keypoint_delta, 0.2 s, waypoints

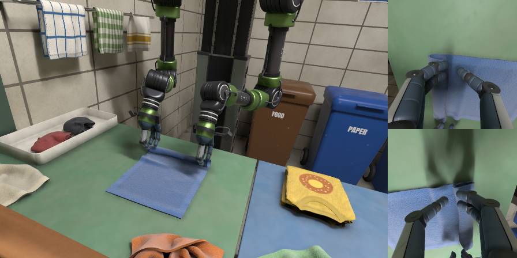R -130 419 724, 4 99 9, 36 -10 93, 15, tips 0 -16 145, 12 16 146, -12 16 146. L 68 420 648, 4 100 9, -36 10 -93, 16, tips 0 17 145, 12 -15 147, -12 -16 146. Base. Camera 1273, 4 43 90, 100 -8 0

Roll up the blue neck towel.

R506501517493500480506498513t500491500i500509500m500509500 L506501514493502487505498518t500508500i500491500m500492500 B500500500
